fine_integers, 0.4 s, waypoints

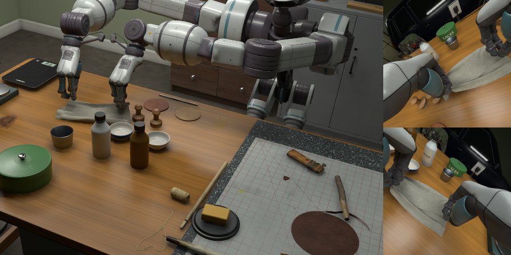R 689 -600 967, 2 1 -100, 97 22 2, 0, tips 21 51 152, 30 66 154, 6 65 153. L 653 -420 968, 1 0 -100, -99 -12 -1, 0, tips 20 -47 154, 29 -63 155, 6 -62 154. Camera 1947 360 1840, -78 -31 -54, -40 91 6
68851,-60010,96741,19503,24466,328,0,2092,5131,15179,3036,6589,15448,550,6459,15320,65251,-42021,96816,-23464,20776,-129,0,2002,-4722,15404,2878,-6320,15503,627,-6152,15396

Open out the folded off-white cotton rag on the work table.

68490,-60130,96230,19793,24290,227,4341,2101,2547,15280,3049,8988,15545,576,8969,15446,65250,-42025,96813,-23465,20774,-127,0,2457,-7531,14324,2877,-4415,14721,681,-5424,15022
